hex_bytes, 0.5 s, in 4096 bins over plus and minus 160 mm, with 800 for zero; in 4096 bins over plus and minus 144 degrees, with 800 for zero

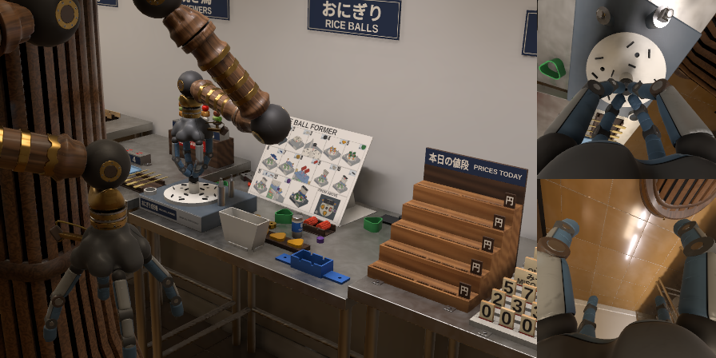R -262 642 1114, 0 100 0, 92 0 39, 195, tips 0 -110 179, 109 0 179, 0 109 179, -109 0 179. L -237 737 2218, 0 100 0, 44 0 -90, 14, tips 0 17 179, 17 0 179, 0 -17 179, -18 0 179. Base. Camera 883, 0 33 95, 100 -1 0

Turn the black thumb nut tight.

8008068008008008000008008008008008008008008008008008008008038037FF8007FD541ED4800800800800800800800800800800800800800800800
